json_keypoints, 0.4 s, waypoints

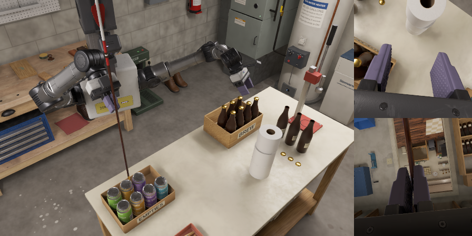R 646 -83 688, 74 19 -64, -24 97 0, 7. L 480 574 471, 47 36 -81, 61 -79 0, 54. Base. Camera 1405 -186 1264, -70 30 -65, 40 92 -1
{"right": {"points": [556.7, -105.7, 765.5, 648.9, -96.2, 688.1, 642.4, -70.4, 688.2]}, "left": {"points": [423.6, 531.6, 568.3, 502.2, 545.1, 471.4, 457.3, 603.5, 471.1]}, "base": [0.0, 0.0, 0.000]}

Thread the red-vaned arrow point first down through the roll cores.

{"right": {"points": [556.5, -105.2, 765.2, 648.0, -92.4, 687.9, 643.1, -72.9, 688.0]}, "left": {"points": [423.9, 531.9, 568.9, 502.3, 545.6, 471.8, 457.3, 603.9, 471.7]}, "base": [57.3, 16.8, 0.227]}
